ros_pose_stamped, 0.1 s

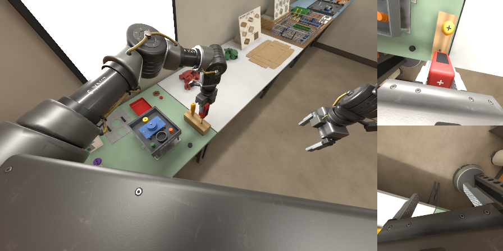R 420 -440 1127, 0 0 -100, -100 6 0, 110. L 568 -13 1047, 0 0 -100, 79 -61 0, 42. Base. Camera 118 9 1594, 51 8 -86, 15 -99 0
right_pose: {position: {x: 0.4196, y: -0.4399, z: 1.1270}, orientation: {x: 0.684, y: -0.729, z: -0.001, w: 0.002}}
right_gripper: {position: 0.1100}
left_pose: {position: {x: 0.5682, y: -0.0129, z: 1.0466}, orientation: {x: -0.898, y: -0.440, z: 0.001, w: 0.001}}
left_gripper: {position: 0.0419}
base: {forward: 0.0000, left: 0.0000, turn_left: 0.000}

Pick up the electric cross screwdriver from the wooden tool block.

right_pose: {position: {x: 0.4192, y: -0.4397, z: 1.1271}, orientation: {x: 0.684, y: -0.729, z: -0.001, w: 0.002}}
left_pose: {position: {x: 0.5661, y: -0.0060, z: 1.0802}, orientation: {x: -0.898, y: -0.440, z: 0.002, w: 0.001}}
left_gripper: {position: 0.0319}
